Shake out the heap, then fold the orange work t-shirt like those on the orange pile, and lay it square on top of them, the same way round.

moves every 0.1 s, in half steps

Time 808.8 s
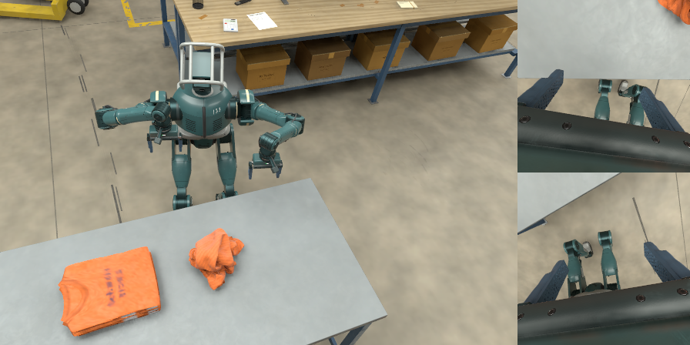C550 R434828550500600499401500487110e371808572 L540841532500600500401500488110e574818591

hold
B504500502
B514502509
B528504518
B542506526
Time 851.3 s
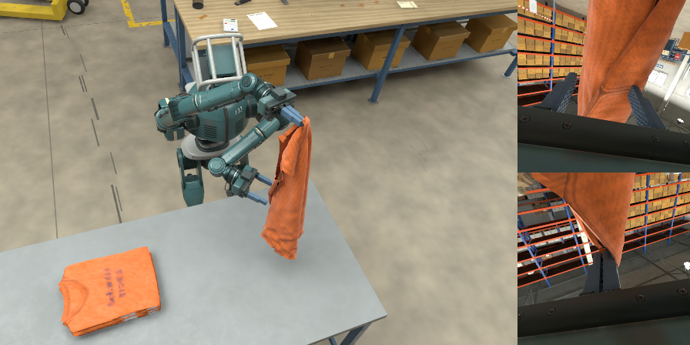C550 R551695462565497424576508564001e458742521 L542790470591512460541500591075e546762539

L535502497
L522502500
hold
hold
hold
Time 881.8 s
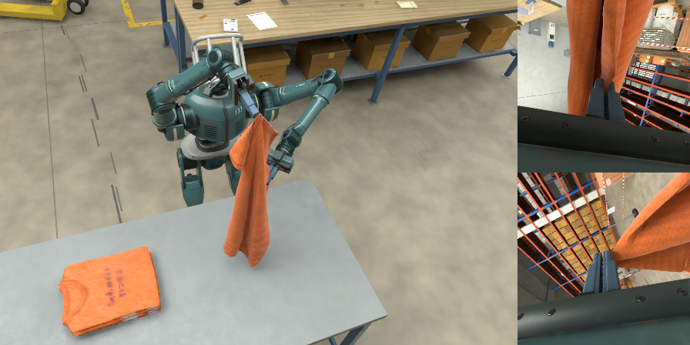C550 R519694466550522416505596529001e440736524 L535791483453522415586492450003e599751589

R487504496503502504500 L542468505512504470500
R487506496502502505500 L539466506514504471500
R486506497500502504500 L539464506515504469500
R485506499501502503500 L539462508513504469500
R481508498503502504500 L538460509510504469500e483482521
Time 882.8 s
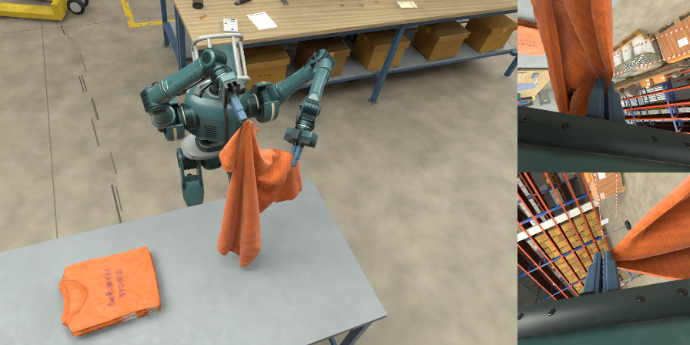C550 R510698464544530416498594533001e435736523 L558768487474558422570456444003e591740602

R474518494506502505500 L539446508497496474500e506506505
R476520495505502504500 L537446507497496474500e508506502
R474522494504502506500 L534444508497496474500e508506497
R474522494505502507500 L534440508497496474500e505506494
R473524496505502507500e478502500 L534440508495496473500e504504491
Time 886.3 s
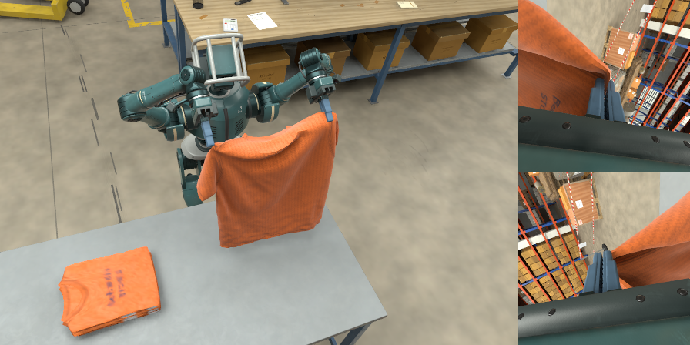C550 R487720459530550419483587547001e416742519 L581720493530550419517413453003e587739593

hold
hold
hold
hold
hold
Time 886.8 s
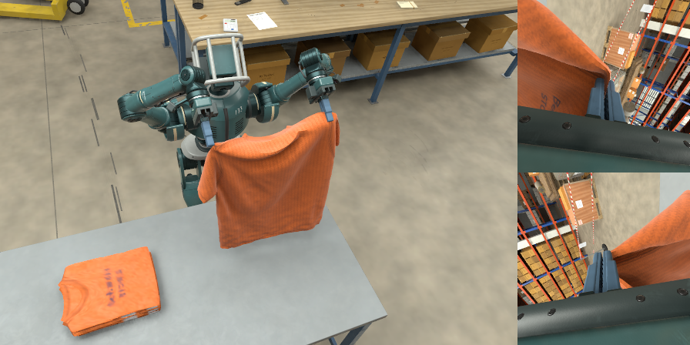C550 R487720459530550419483587547001e416742519 L581720493530550419517413453003e587739593

hold
hold
hold
hold
hold
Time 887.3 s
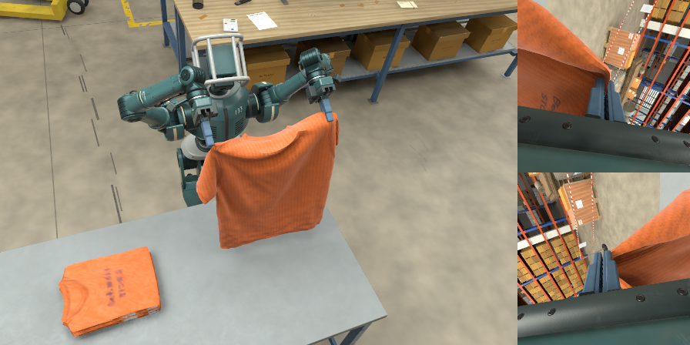C550 R487720459530550419483587547001e416742519 L581720493530550419517413453003e587739593

hold
hold
hold
hold
hold
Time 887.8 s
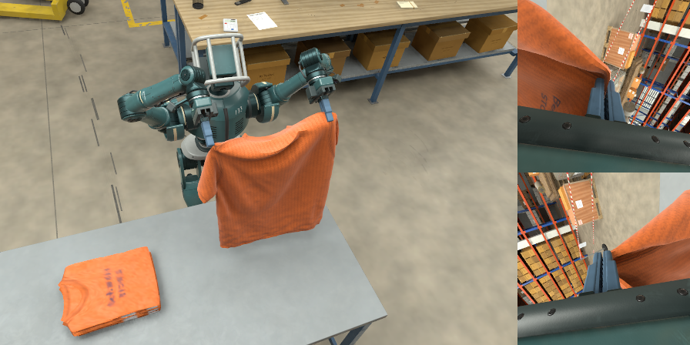C550 R487720459530550419483587547001e416742519 L581720493530550419517413453003e587739593

hold
hold
hold
hold
hold
hold
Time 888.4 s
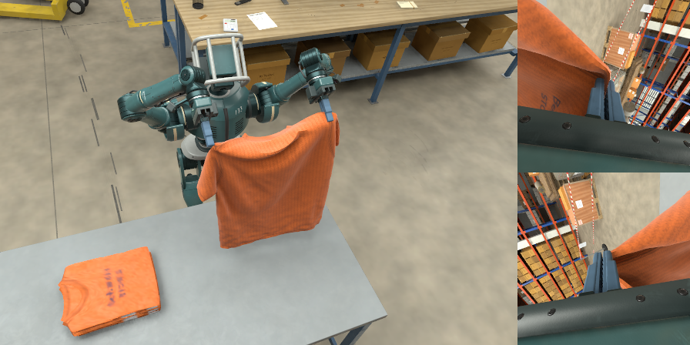C550 R487720459530550419483587547001e416742519 L581720493530550419517413453003e587739593

R494466504 L502466505
R489432508 L503432512
R486414515 L501414521
R485420517 L502420523
R489450513 L502448514
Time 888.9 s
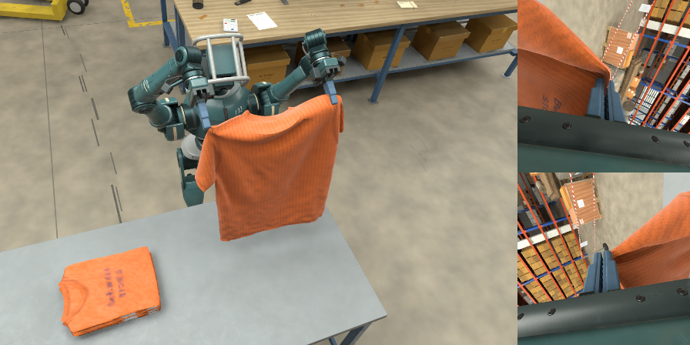C550 R485705461530550419483586547001e425736524 L582705497529550419517413453003e579734589

R497490501 L502490501
R505554480 L507554481
R511606463 L514608467
R515636456 L518634458e573544524
R515618465 L513618464e552536516
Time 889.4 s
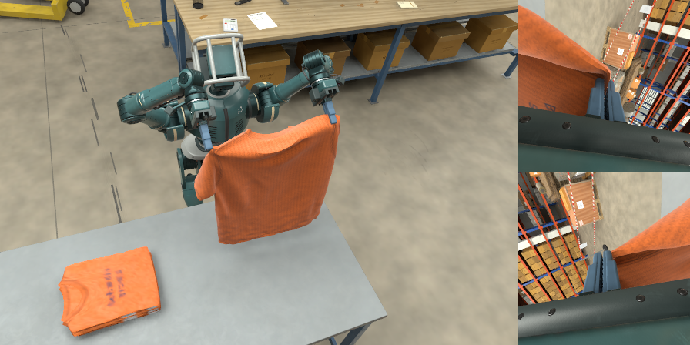C550 R487724455530550419483587547001e416743517 L585724490530549419517413454003e588740592

R506566483 L504564482
R498498504 L498498504
R490428524 L492428525
R486382538 L486382538
R485366544 L483364543
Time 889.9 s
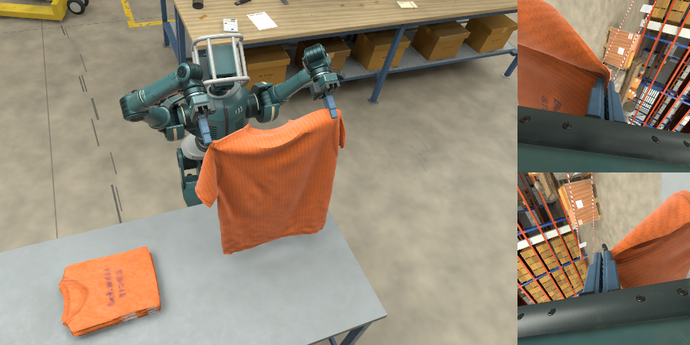C550 R485713459530550419483586548001e418742519 L583713494530550419517413453003e586738591

R488396534 L487394531
R495448515 L493450514
R503516490 L504518491
R510582469e444532468 L511582472e555526524
R514626458 L517624461e574540527
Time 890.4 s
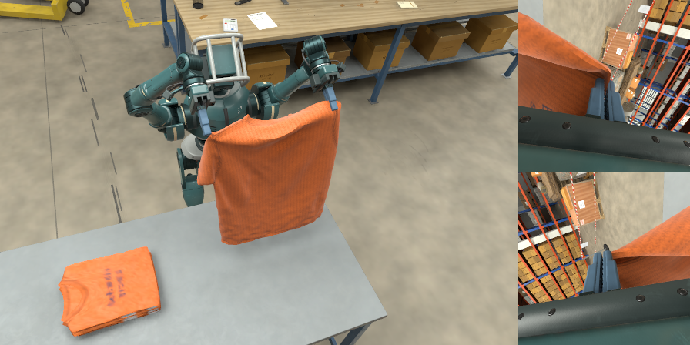C550 R485713458530550418483587547001e421739522 L583713494530549419517413454003e582736590

R514636458 L516634459e568544520
R510594474 L510594474
L504538491
R495480511 L497480512
R491446522 L492446521
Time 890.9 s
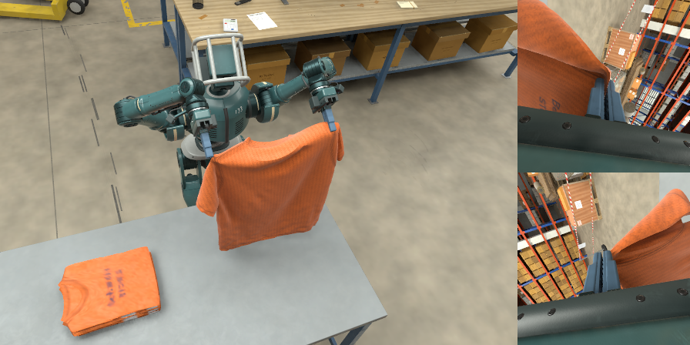C550 R487726455530550419483587547001e413746516 L585726491530550418517413453003e591742592

R490440524 L490440524
R494454522 L492454521
R495474511 L497474512
R498490504 L498490504
hold
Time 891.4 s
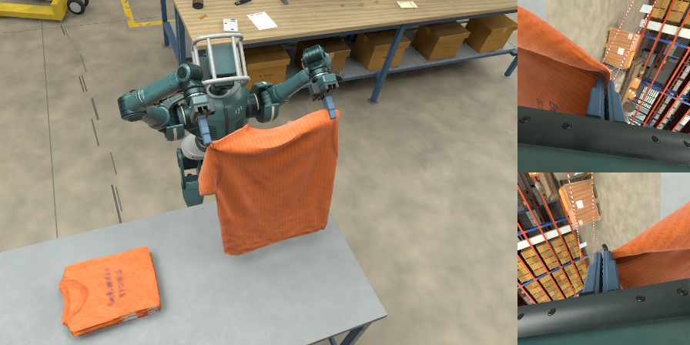C550 R485718458530550419483587547001e416742519 L583718494530550419517413453003e587739592

hold
hold
hold
hold
hold
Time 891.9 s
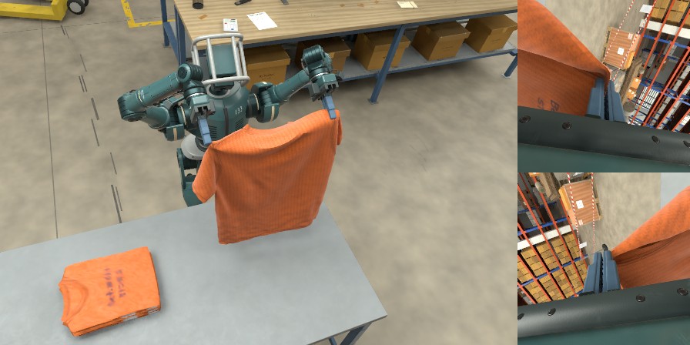C550 R485718458530550419483587547001e416742519 L583718494530550419517413453003e587739592

hold
B499500497
B500498488
B501496475
B502495461
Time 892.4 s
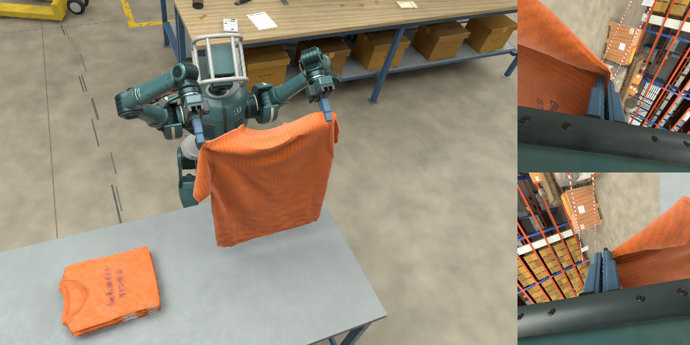C550 R480718458527550418485587548001e413742521 L579718491527550417516413453003e586739588

B503493448
B503492438
B503490430
B503490425
B504489423
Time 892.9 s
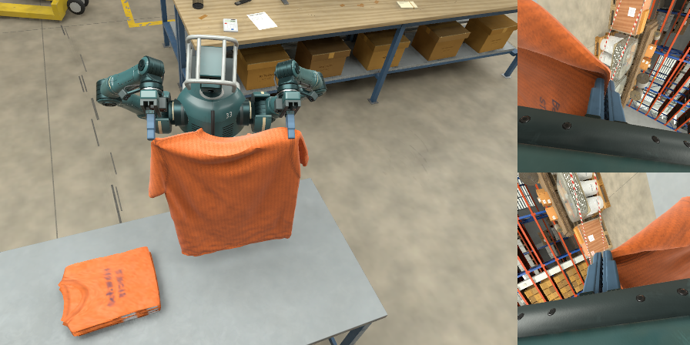C550 R440718461506550414497587550001e393742536 L544718466505550413503413450003e577739562

B504490424
B503490428
B503491435
B502492444
B502494454
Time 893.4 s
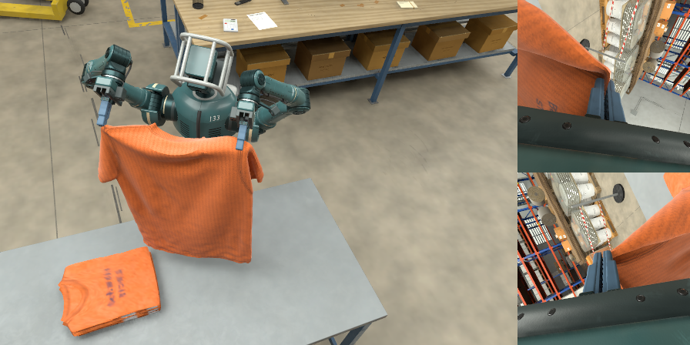C550 R404718472485550415509587549001e376742558 L506718453485550415491413451003e561739537

B502496467
B501498481
hold
hold
hold
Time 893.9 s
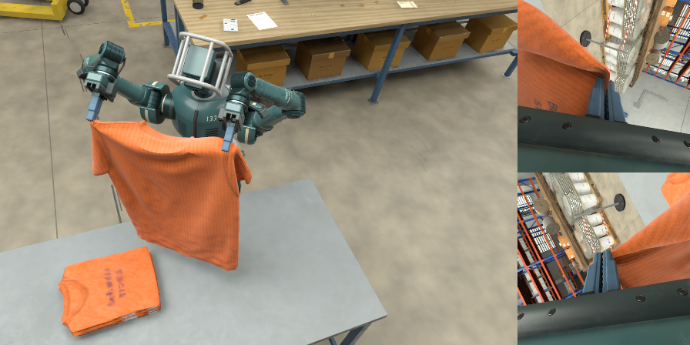C550 R397718476481550416512587549001e373742564 L499718452480550415489413452003e556739531

hold
hold
hold
hold
hold
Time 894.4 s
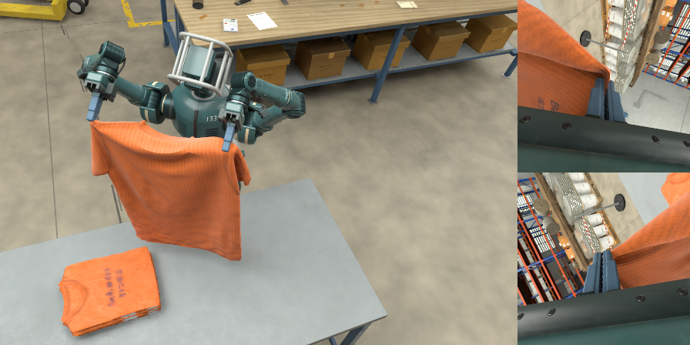C550 R398718476481550416512587549001e373742564 L499718452480550415489413452003e556739531

R502502510499502493500 L495506487498502499500
R505504522497504488500 L488510474496506500500
R507506528496504485500 L484512468494508499500
R509506527496504485500 L486510469492508498500
R509506527496504485500 L486512469492506498500
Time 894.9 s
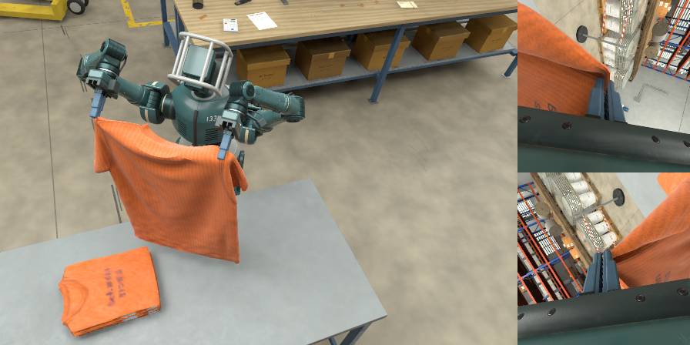C550 R399719480483550415522586546001e369743567 L496720446477546415486411456003e556741528

R510506525497504483500 L486512469493506501500
R510506525497506483500 L484514470493508501500
R511506523496506485500 L484512470494508499500
R514506522496504485500 L484512470494508499500
R514506522497504483500 L481510471494506499500
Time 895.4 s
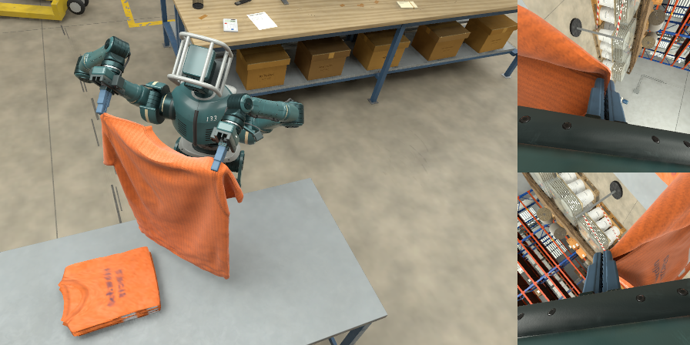C550 R402721487487549414536584542001e366744570 L492723437471542414483409462003e555744524

R516506521497504483500 L480512472494506499500
R517506520494504484500 L480512472493508501500
R517506520494504484500 L480512472491508500500
R520506519497504483500 L480512472491508500500
R521506517499504484500 L476512475494506499500
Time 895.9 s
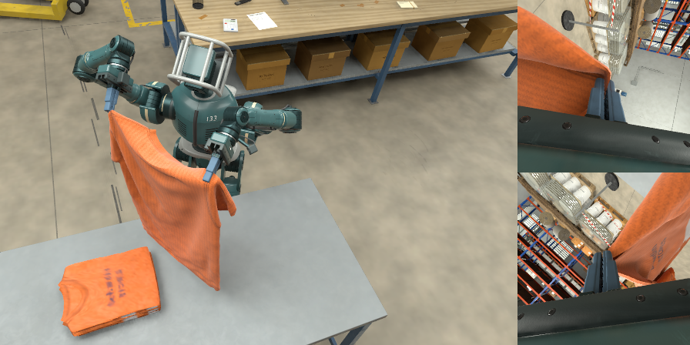C550 R407723492491548412551578537001e364745572 L486727429465536413480407470003e553747519

R522508515498502486500 L476512475496506500500
R522508515498502486500 L477512473495506502500
R523508516500502487500 L477510473493506501500
R525506517500502487500 L476512475493504501500
R526506515500502487500 L476512475495504502500
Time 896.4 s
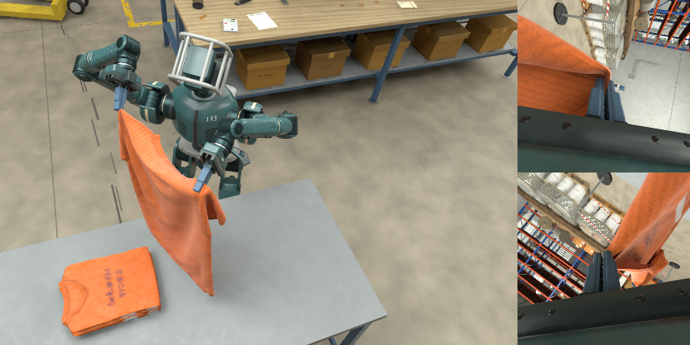C550 R413725496496547412561571535001e363745573 L480730422461531413480405475003e550749515

R526508515498502486500 L476512475495506502500
R528508516497502488500 L475510474494506499500e481504489
R528508516499502488500 L474510476494504499500
R528506516500502487500 L473510478495504502500
R531508515500502487500 L475512479495506502500
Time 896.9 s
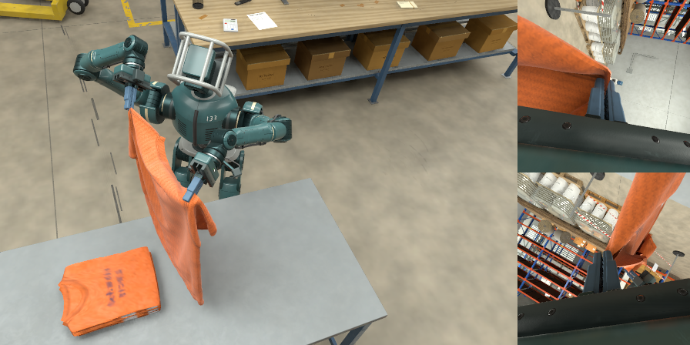C550 R420727500499547412570564533001e364745574 L473733416457527414479404480003e544751511

R531508513498502486500e505492507 L473512478493506501500
R531508513498502486500 L473510478495506502500
R531506515500502487500 L472510480495504502500
R533506514500502487500 L472510480496504500500
R531508513499502488500 L474510481494504499500
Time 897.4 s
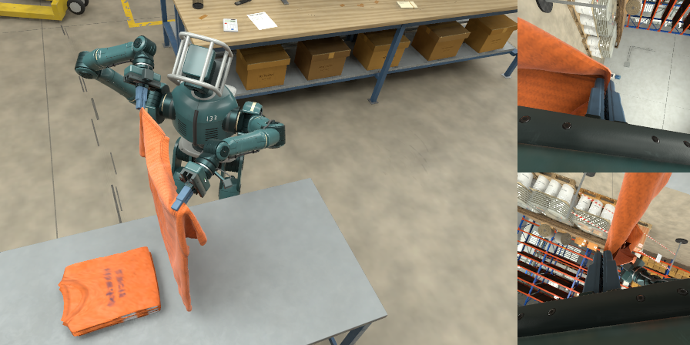C550 R428729504503546411577556531001e366743575 L467736411453523415479403485003e539754507

R521506508499500493500 L484506488496504500500
R507502504
hold
hold
L500500500
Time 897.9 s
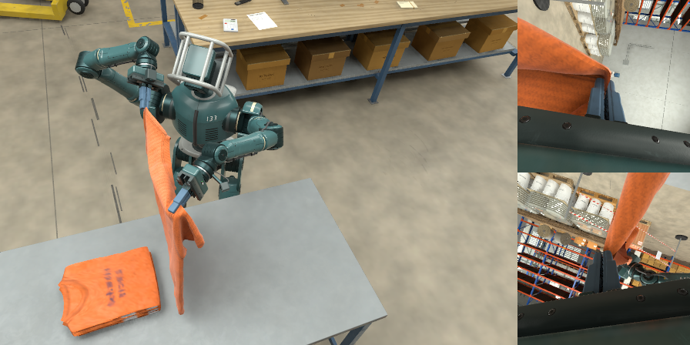C550 R430729505504545411579553531001e366742574 L464737409452522415479403487003e537755506

hold
hold
hold
hold
hold
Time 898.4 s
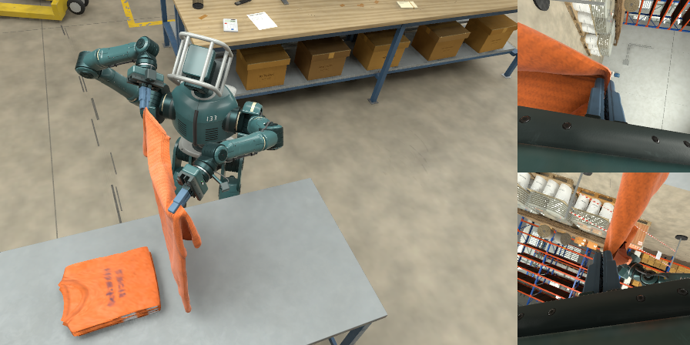C550 R430729505504546411579553531001e366742574 L464737409452522415479403487003e537755506

hold
hold
hold
hold
hold
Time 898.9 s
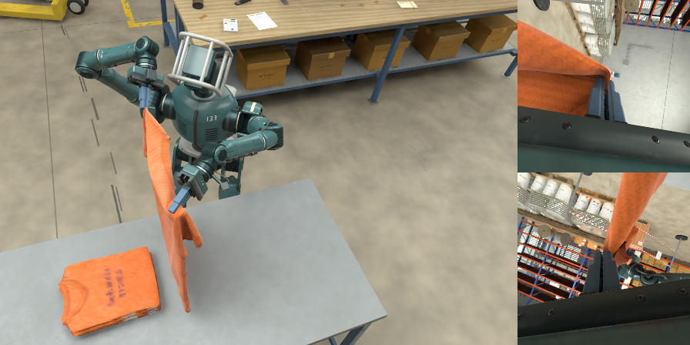C550 R430729505504546411579553531001e366742574 L464737409452522415479403487003e537755506

hold
L501498498
hold
hold
hold
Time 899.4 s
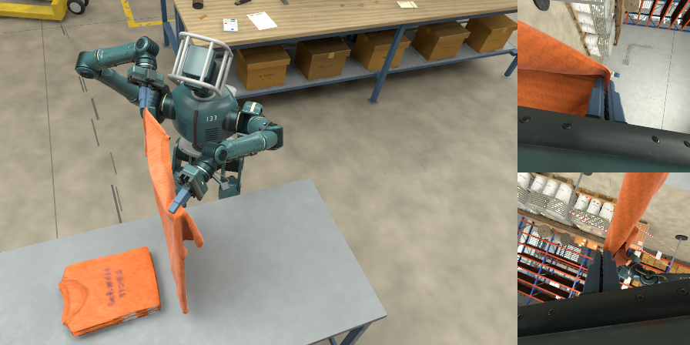C550 R430729504504545411579553531001e366742574 L465736409452522415479403487003e537755506

hold
hold
L500500500
hold
hold
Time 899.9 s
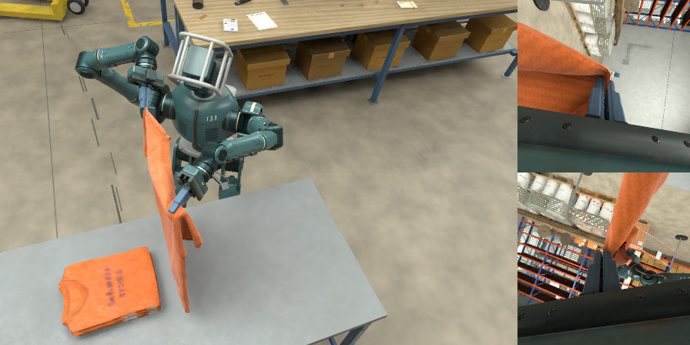C550 R430729505504545411579553531001e366742574 L464737409452522415479403487003e537755506

hold
hold
hold
hold
hold
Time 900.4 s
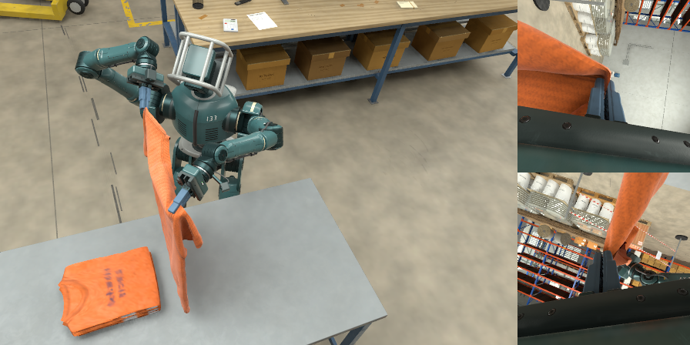C550 R430729505504546411579553531001e366742574 L465737409452522415479403487003e537755506

hold
hold
hold
R504512502504494487500 L504512502499500493500
R508524502510490476500 L505526503497500488500
R510530503510486469500 L507532504496502485500
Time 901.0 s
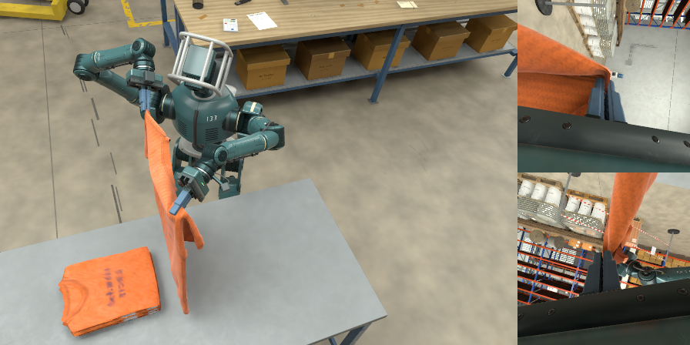C550 R431732505511548413582546536001e364745574 L465739409453523415474404488003e538755506

R512530503510486469500 L512532503497502483500
R513530504512486470500 L513530504499502484500
R515528505512486470500 L513530506499502484500
R513530504516486472500 L514530507499502484500
R513530504520488477500 L515530505499502484500
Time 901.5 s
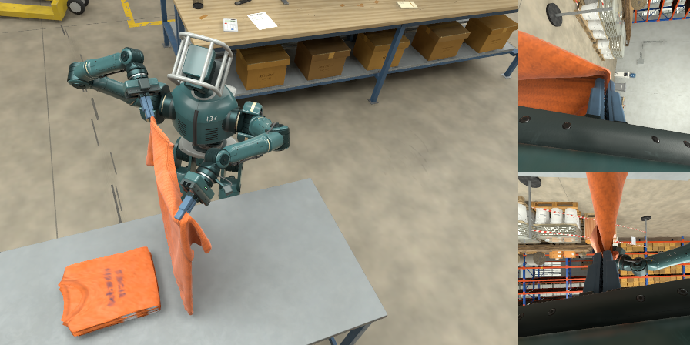C550 R435741506537552423585515551001e357753572 L469748411455529415459409490003e543756507

R517530506525488481500 L520530505498502486500
R521530508528488483500 L521530508500502487500
R524530510530490484500 L524530510500502487500
R524530510530490484500e503508486 L524528510500502487500
R527530509530490484500 L527528509502502487500
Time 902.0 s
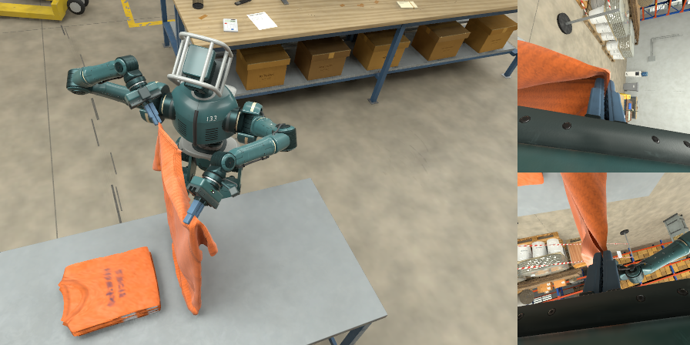C550 R440749508553562442580488559001e356757567 L475756413458534416448415491003e549758508

R529528510528490483500 L526528510503502486500e522500511
R531528510528490483500 L529530510501502485500e525498512
R530530512529488485500 L531532510500502487500
R531530513529490485500 L532532511502502487500
R531532513528492489500 L532534511503502486500
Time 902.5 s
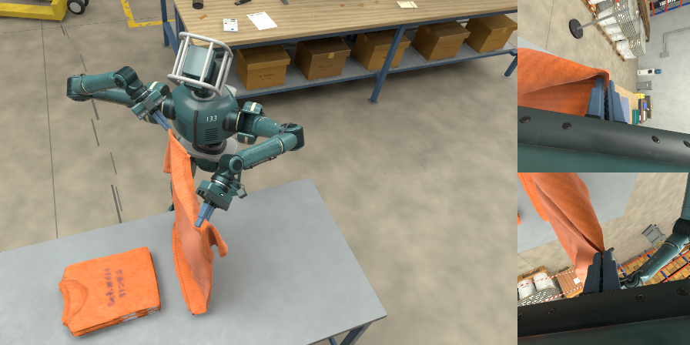C550 R449756510566566465571461559001e357760561 L482764415461540417438422491003e556759510

R533536514523494498500 L534536512503502484500
R532540511518496504500 L536540513503502484500
R534544512515498510500 L540542515503502484500
R534544512515500510500 L540542515503504484500
R536542513514500511500 L540542515505504485500
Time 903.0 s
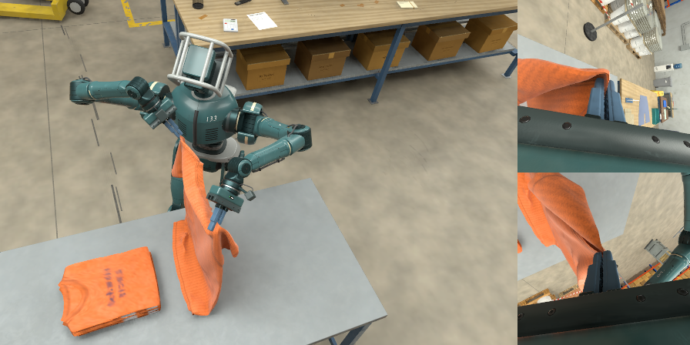C550 R457767514563575478572456554001e361760555 L492775419465548419427432491003e564762513

R536540513514500511500 L540542515506502483500
R536540513514500511500 L540542515505502485500
R536540513515500510500 L540540515505502485500
R538540514514500509500 L540540515505502485500
R538540514514500509500 L538538514505502485500
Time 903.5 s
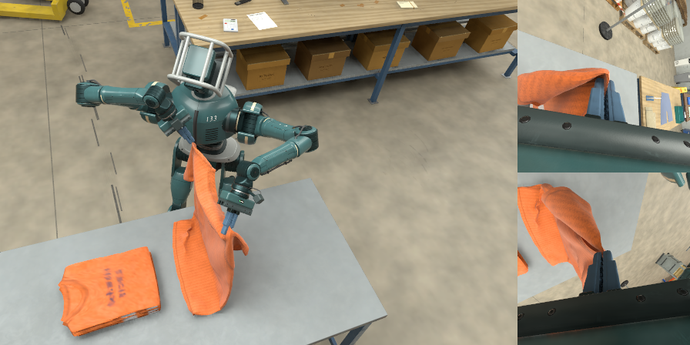C550 R466777517556582487576456549001e369757549 L501785423470555422419442490003e571765516

R538538514514500509500e535486479 L539538512503502486500e522508515
R540538515514500509500e536486480 L540538513503504486500
R540536515512500508500 L540538515504504487500
R540536515512500508500 L540538515504502487500
R538538514512500508500 L538538514504502487500
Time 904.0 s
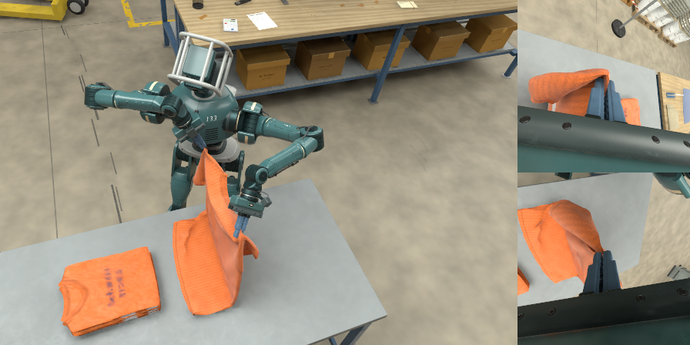C550 R477787521549587497579457544001e379754543 L512795426476561425412453490003e578769520

R540538515512498508500 L540538515504502487500
R540536515512498508500 L538536514504502487500
R540536515512500508500 L539536512503502488500
R540534515512500508500 L539536512503502488500
R540534515512500508500 L540536515503502488500e522528513
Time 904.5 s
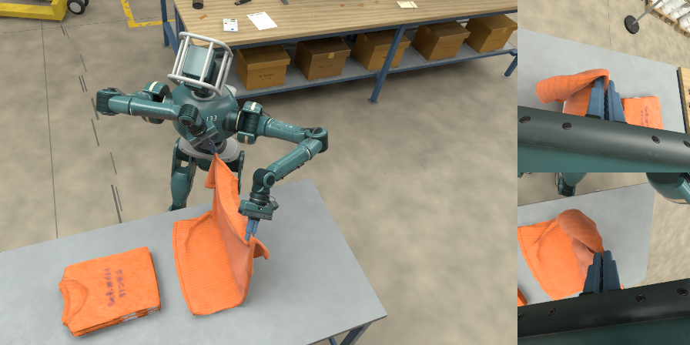C550 R487797524542590507582459540001e391754537 L522805430481566428407464490003e584774524

R539536517512500508500 L540536515503502488500e521528512
R540536515510500507500 L540536515503502488500e518524513
R541534516510500507500 L538534514503502488500
R541534516511500505500 L538534514503502488500
R540534517511500505500 L539534512503502488500
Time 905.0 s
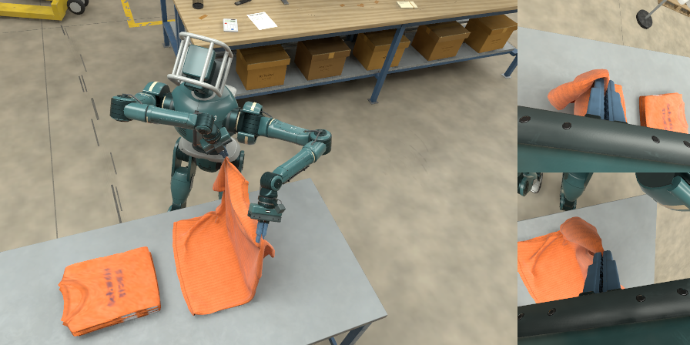C550 R499807529535592517585461536001e404755532 L533815434488571430404475491003e589780528

R540534515510500507500 L539534512503502488500
R541534516510500507500 L538534514503502488500e517530515
R539532517510500507500 L536532513503500490500
R524520510 L522522509502500492500
R507506504502500501500
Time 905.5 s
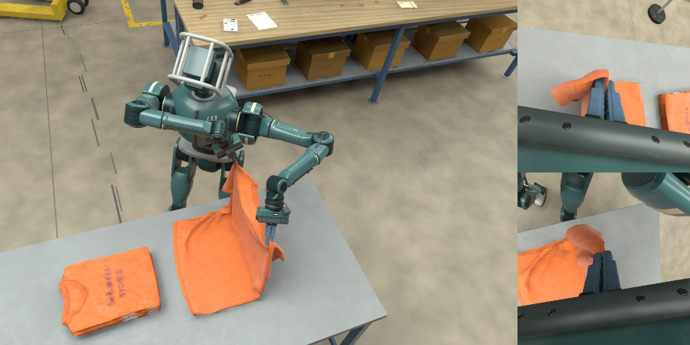C550 R507814532530592524587463533001e416759529 L541822437493573432402483492003e593786531

hold
hold
hold
hold
R499500497
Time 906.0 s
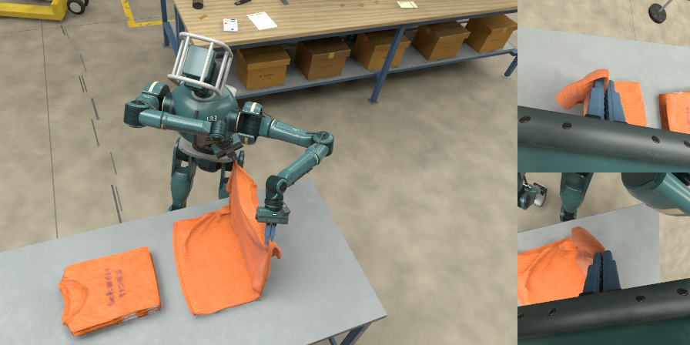C550 R507814532530592524587463533001e416759529 L541822437493573432402483492003e593786531

hold
hold
hold
R500500500
hold
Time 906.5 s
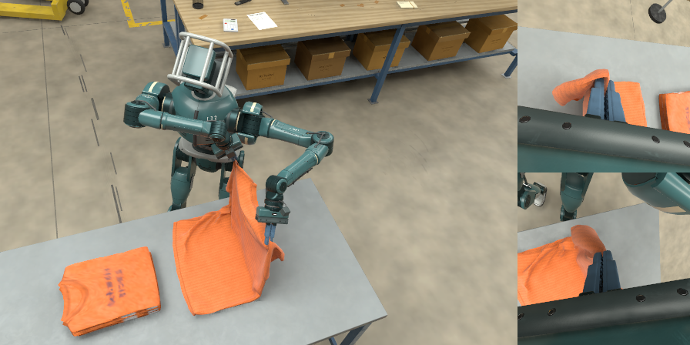C550 R507814532531592524587463533001e416759529 L541822437493573432402483492003e593786531

hold
hold
hold
hold
hold
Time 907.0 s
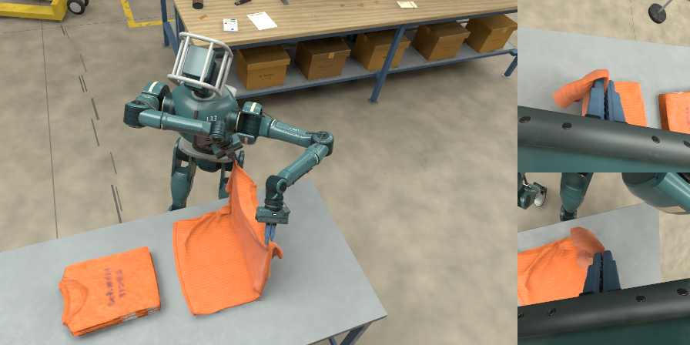C550 R507814532530592524587463533001e416759529 L541822437493573432402483492003e593786531

hold
hold
R498500499 L496500498 B500500501
R496500498500502500500 L493500496500502500500 B500501503
R492500498 L487500496 B499502504
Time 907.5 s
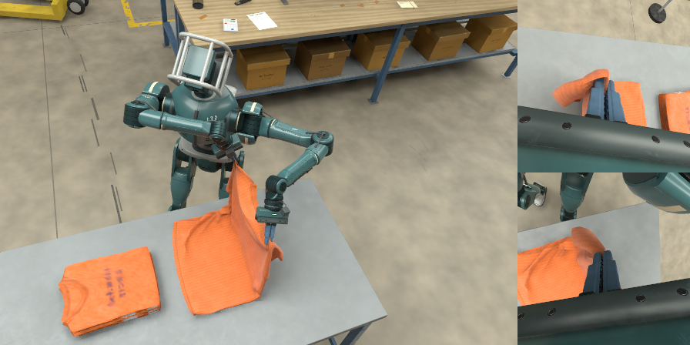C550 R507814532531592524587463533001e416759528 L541822437493573432402483492003e593786531

R490500497500502500500 L483500494500502500500 B499503506
R486500497500504500500 L477500493500502500500 B499503508
R482500496 L470500492500504500500 B499504509
R480500495502504501500 L465500490500506500500 B499505510
R480500495502506501500 L461498488500506500500 B499506512
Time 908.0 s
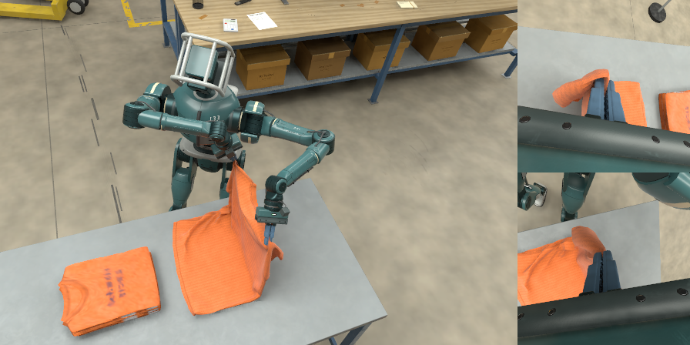C550 R507815532530592524587463533001e415759527 L541822436493573432402483492003e593783530

R477500493500506500500 L460500487499506502500 B499506514
R472498493500506500500 L453500486499506502500 B498506516
R470498492500506500500 L449500486500506500500 B498507517
R468500493499506502500 L444500486500506500500 B498508518
R467500491499508502500 L443500484500508500500 B498508519
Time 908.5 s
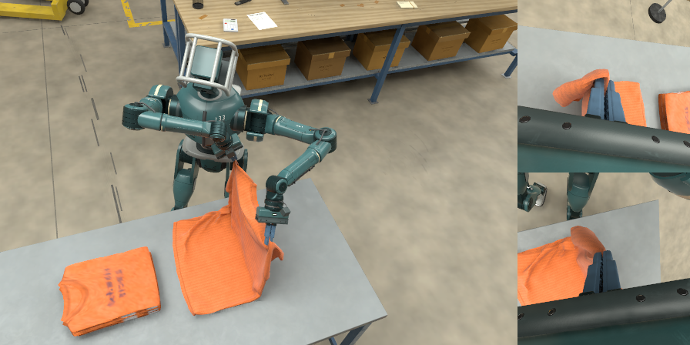C550 R507815532530592524587463533001e415758524 L541822436493573432402483492003e594780530

R464500491502508501500 L438500481498508499500e466480465 B498508520
R461500492500508500500 L433500483498510499500e462478464 B498509521
R462500491500510500500 L431500482500510500500 B497510522
R462500491500510500500 L432500480500510500500 B497510523
R461500490500510500500 L430500479500508500500 B497510523
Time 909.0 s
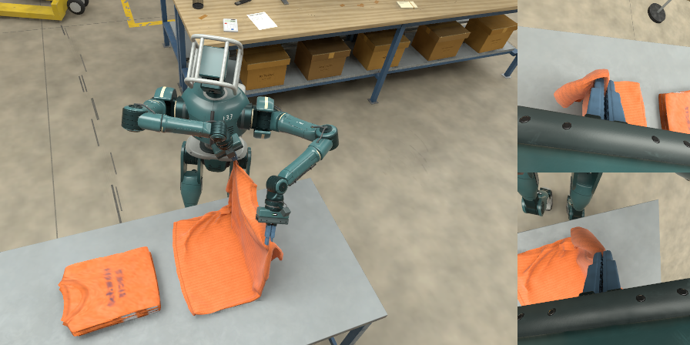C550 R507814532531592524587463533001e415757522 L541822436493573432402483492003e595775529

R456500490500508500500 L426500479500510500500 B497510524
R454500489502510501500e455496514 L422500478500510500500 B497510524
R456500490501510503500 L424500478500510500500 B497511525
R456500490499510502500 L423498480500510500500 B498511525
R457500488500510500500 L423500480500510500500e449492464 B497511526
